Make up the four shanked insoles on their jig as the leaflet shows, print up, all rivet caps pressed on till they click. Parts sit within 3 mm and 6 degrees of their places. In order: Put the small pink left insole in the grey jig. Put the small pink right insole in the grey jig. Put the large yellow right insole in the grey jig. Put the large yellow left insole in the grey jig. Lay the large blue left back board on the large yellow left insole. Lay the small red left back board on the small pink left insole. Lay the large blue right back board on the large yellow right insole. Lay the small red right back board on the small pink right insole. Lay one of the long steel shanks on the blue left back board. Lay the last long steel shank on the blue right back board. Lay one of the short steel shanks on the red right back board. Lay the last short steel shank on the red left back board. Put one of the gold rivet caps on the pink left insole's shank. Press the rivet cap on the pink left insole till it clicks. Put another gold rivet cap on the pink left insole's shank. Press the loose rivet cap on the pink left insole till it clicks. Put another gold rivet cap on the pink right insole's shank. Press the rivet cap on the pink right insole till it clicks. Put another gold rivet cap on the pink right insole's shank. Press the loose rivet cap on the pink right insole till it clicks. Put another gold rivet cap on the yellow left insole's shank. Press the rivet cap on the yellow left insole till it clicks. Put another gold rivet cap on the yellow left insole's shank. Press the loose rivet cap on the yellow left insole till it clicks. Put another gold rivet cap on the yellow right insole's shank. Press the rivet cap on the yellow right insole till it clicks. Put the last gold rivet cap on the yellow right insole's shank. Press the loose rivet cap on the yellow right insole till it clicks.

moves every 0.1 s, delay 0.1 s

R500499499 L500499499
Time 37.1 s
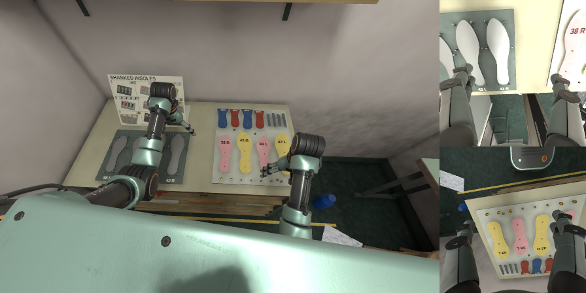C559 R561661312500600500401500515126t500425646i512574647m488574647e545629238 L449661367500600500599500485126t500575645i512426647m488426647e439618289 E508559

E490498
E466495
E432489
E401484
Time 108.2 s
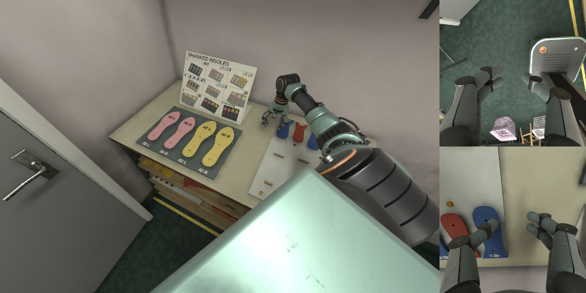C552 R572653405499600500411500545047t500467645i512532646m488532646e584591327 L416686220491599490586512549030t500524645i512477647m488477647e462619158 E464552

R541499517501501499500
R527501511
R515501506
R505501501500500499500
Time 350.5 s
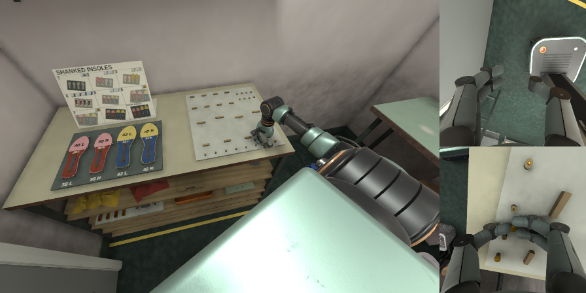C552 R551667384500600499446501584003t500488630i512506630m488511631e588602314 L416686220491599490586512549030t500524645i512477647m488477647e462619158 E464552

R499498499t500503499
R499497499
R500493499
R500489499
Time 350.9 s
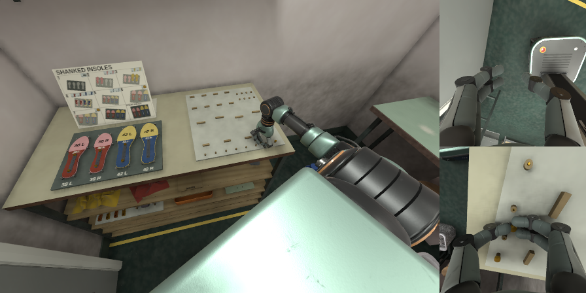C552 R551666384500600499446500584003t500489630i512506630m488511631e588602314 L416686220491599490586512549030t500524645i512477647m488477647e462619158 E464552

R500484499
R500482499
R500484499
R500489498
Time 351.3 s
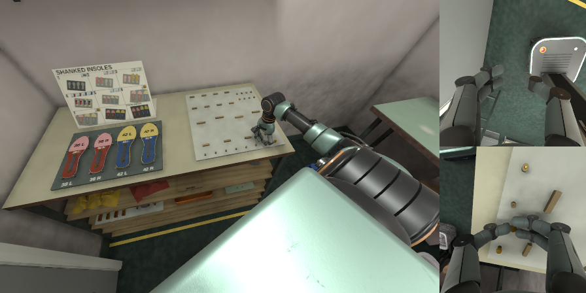C552 R551660384500600500446500584003t500489630i512506630m488511631e591598316 L416686220491599490586512549030t500524645i512477647m488477647e462619158 E464552

R500493499
hold
hold
hold
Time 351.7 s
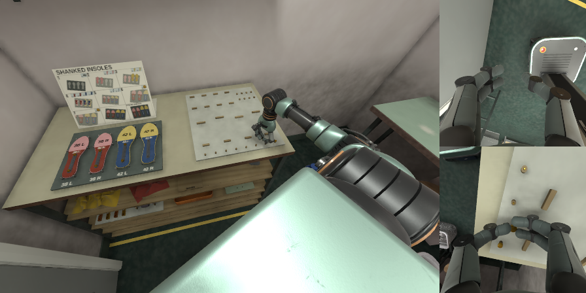C552 R551658384500600499446500584003t500489630i512506630m488511631e592597316 L416686220491599490586512549030t500524645i512477647m488477647e462619158 E464552

B502503503
B509511512
B517523525
B525534538
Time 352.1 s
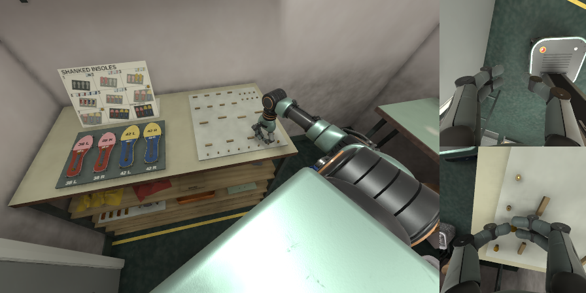C552 R550659384499600499446500584003t500489630i512506630m488511631e589597316 L415685220491599491586513549030t500524645i512477647m488477647e459619158 E464552

B532544548
B536549553
B535549554
B532545550
